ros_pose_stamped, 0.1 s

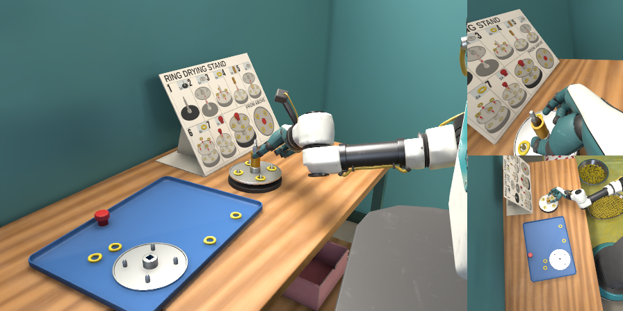R 454 -558 92, 77 -2 -64, -2 -100 0, 25, tips 15 19 124, 15 74 125, 6 43 74, -10 40 66, -22 39 59. Base. Camera 137 380 502, 36 -85 -39, -92 -39 0
pose: {position: {x: 0.4545, y: -0.5575, z: 0.0923}, orientation: {x: 0.906, y: -0.007, z: 0.424, w: 0.006}}
gripper: {position: 0.0249}
thumb: {thumb_x: 0.0152, thumb_y: 0.0189, thumb_z: 0.1244}
index: {index_x: 0.0151, index_y: 0.0745, index_z: 0.1255}
middle: {middle_x: 0.0065, middle_y: 0.0432, middle_z: 0.0736}
ring: {ring_x: -0.0100, ring_y: 0.0399, ring_z: 0.0656}
little: {little_x: -0.0215, little_y: 0.0393, little_z: 0.0590}
base: {forward: 0.0000, left: 0.0000, turn_left: 0.000}

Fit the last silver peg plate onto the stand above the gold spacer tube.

pose: {position: {x: 0.4414, y: -0.5264, z: 0.1110}, orientation: {x: 0.905, y: 0.044, z: 0.423, w: -0.018}}
gripper: {position: 0.0250}
thumb: {thumb_x: 0.0149, thumb_y: 0.0187, thumb_z: 0.1244}
index: {index_x: 0.0150, index_y: 0.0743, index_z: 0.1255}
middle: {middle_x: 0.0058, middle_y: 0.0436, middle_z: 0.0734}
ring: {ring_x: -0.0101, ring_y: 0.0399, ring_z: 0.0651}
little: {little_x: -0.0213, little_y: 0.0393, little_z: 0.0595}
base: {forward: 0.0001, left: -0.0001, turn_left: 0.000}
